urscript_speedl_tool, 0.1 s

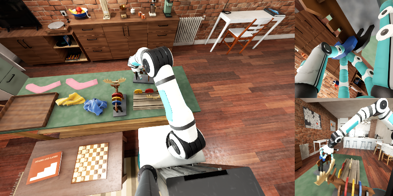R -88 705 763, 9 80 59, -100 5 8, 5, tips 0 -11 145, 96 -31 142, 6 9 145, -6 8 146, -89 -29 145. Camera 896, 0 86 51, 100 0 0

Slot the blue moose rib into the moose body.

speedl(in_tool([0.038, 0.004, 0.059, 0.00, 0.00, 0.00]), a=5)
rq_move(247)
set_thumb([0.000, 0.000, 0.000])
set_index([0.000, 0.000, 0.000])
set_middle([0.000, 0.000, 0.000])
set_ring([0.000, 0.000, 0.000])
set_little([0.000, 0.000, 0.000])
